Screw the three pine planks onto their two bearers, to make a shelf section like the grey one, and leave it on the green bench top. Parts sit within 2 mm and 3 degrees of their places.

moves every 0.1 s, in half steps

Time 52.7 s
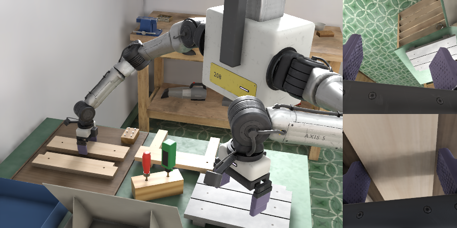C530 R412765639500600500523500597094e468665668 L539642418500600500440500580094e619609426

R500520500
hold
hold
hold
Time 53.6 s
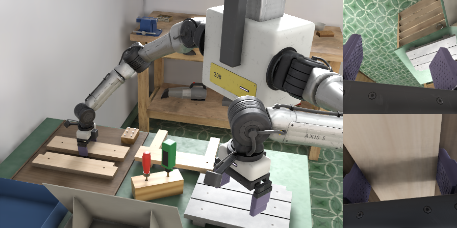C530 R412766639500600500523500597087e468667667 L539642418500600500440500580094e619609426

R500500500500500500490
R500500500500500500490
R500500500500500500490
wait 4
R500474500
R502448499
R508426503
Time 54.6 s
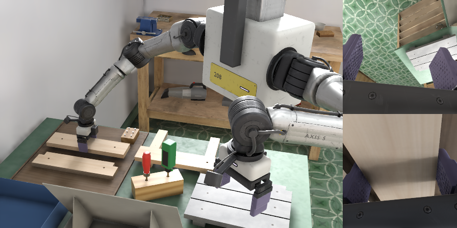C530 R413760639500600500524500597087e468663670 L539642418500600500440500580094e619609426

R524420504
R556440503
R587466502
R606488501
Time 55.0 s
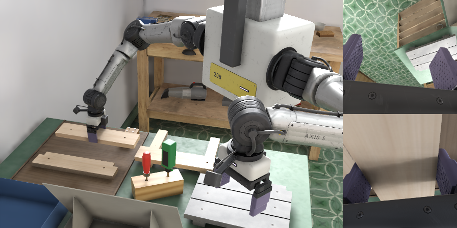C530 R424749640500600500524500597087e469647679 L539642418500600500440500580094e619609426

R608496500
R606498501
R607498503
R609498502
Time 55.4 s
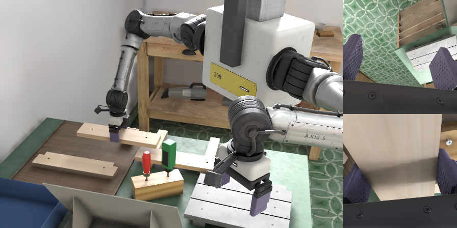C530 R450749640500600500523500597087e470637683 L539642418500600500440500580094e619609426

R609500502
R608500500
R608498500
R606498501
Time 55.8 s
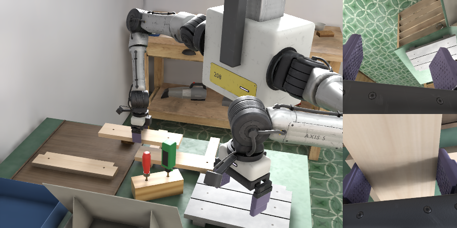C530 R474749640500600500523500597087e471634685 L539642418500600500440500580094e619609426

R607498503
R607498503
R609500502
R606500501
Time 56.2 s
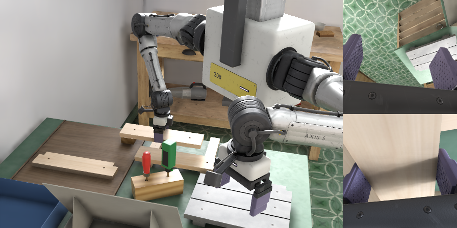C530 R494749640500600500523500597087e476638687 L539642418500600500440500580094e619609426

R606500501499502498500e533536509
R599506500
R586518500
R556534503
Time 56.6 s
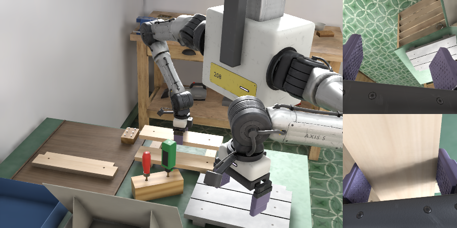C530 R517752641500600500524500597087e484647690 L539642418500600500440500580094e619609426

R525544502
R503544501
R498536501
R500520500
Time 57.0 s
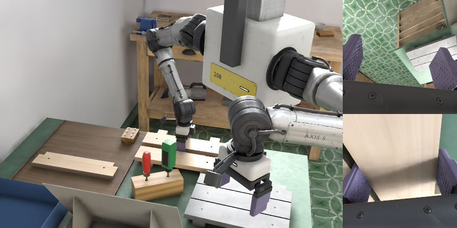C530 R519761641500600500524500597087e490655690 L539642418500600500440500580094e619609426

R500508500
hold
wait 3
R500500500
R500504500
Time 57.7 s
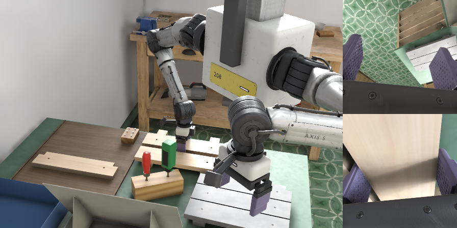C530 R519762641500600500524500597087e491656690 L539642418500600500440500580094e619609426

R500504500
R500502500
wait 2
R498500501500500500510
R498500501500500500505
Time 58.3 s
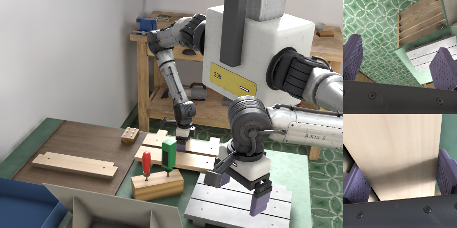C530 R519762641500600500524500597087e491656689 L539642418500600500440500580094e619609426

hold
hold
R500500500
hold
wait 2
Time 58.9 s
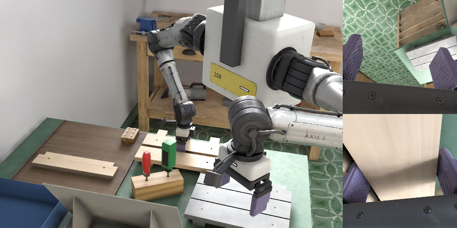C530 R519762641500600500524500597092e491656689 L539642418500600500440500580094e619609426

R500498500495500503500
R500494500488500503500
R499492503486500504500
R498492501486500504500
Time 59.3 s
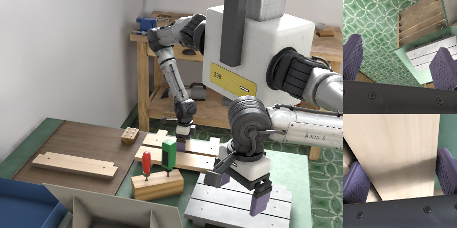C530 R518761641498600492524509597092e492654691 L539642418500600500440500580094e619609426

R500492500486500502500
R502492499487500501500
R499494498490500502500
R499496494
